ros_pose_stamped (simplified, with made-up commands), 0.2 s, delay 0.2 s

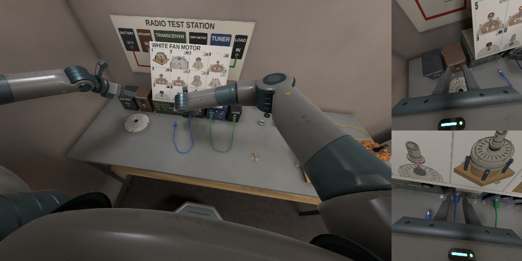R 682 136 54, 53 0 -85, 0 -100 0, 37. L 650 458 199, 65 -11 -75, -18 -98 0, 37. Base. Camera 129 15 663, 58 9 -81, 15 -99 0
right_pose: {position: {x: 0.6821, y: 0.1357, z: 0.0545}, orientation: {x: -0.962, y: -0.001, z: -0.274, w: 0.001}}
right_gripper: {position: 0.0372}
left_pose: {position: {x: 0.6500, y: 0.4576, z: 0.1994}, orientation: {x: 0.931, y: -0.083, z: 0.354, w: 0.030}}
left_gripper: {position: 0.0372}
base: {forward: 0.0000, left: 0.0000, turn_left: 0.000}

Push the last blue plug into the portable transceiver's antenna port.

right_pose: {position: {x: 0.6195, y: 0.1586, z: 0.0894}, orientation: {x: -0.960, y: -0.023, z: -0.280, w: 0.008}}
left_pose: {position: {x: 0.6495, y: 0.4574, z: 0.1998}, orientation: {x: 0.931, y: -0.083, z: 0.354, w: 0.029}}
base: {forward: 0.0001, left: 0.0000, turn_left: 0.000}
